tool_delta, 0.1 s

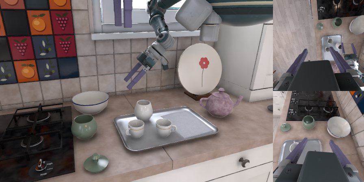R -35 258 779, -66 74 -9, -18 -4 98, 80. L -35 11 512, 0 100 0, -32 0 95, 80. Camera 449, 0 36 93, 100 0 0

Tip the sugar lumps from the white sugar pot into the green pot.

R457501481498524505500 L500500500
